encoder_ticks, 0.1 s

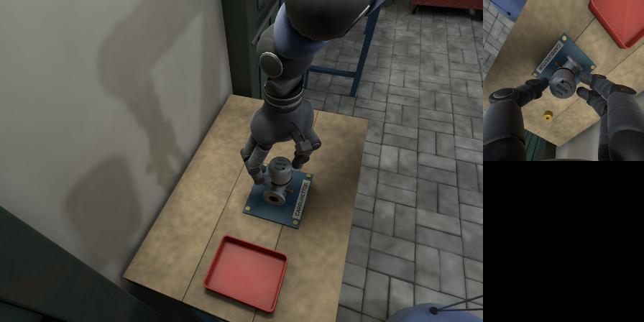R joints 128 22 -114 106 -73 31 126, 715 -44 111, 0 -1 -100, 71 70 -1, 53, tips 0 -38 177, 15 37 178, -15 37 178. Torso joints 512. Camera 589 299 599, 33 -52 -79, -89 -45 -8
3499,2300,752,3251,1216,2396,3483,53,0,-38,177,15,37,178,-15,37,178,512

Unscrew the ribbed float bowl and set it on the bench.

3502,2299,747,3252,1222,2396,3484,51,0,-36,177,15,34,178,-15,34,178,513
